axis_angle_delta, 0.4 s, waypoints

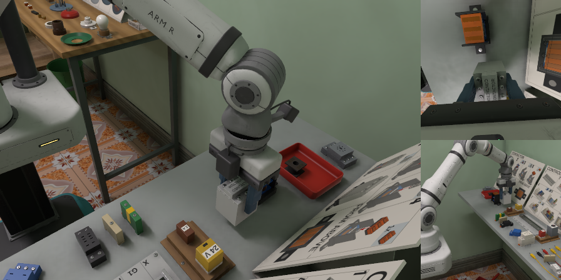R 626 314 73, 0 1 -100, 100 5 0, 50. Camera 880 29 502, -59 50 -63, 62 79 4

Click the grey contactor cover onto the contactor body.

position: -1.9 6.4 4.8; gripper: 4.2
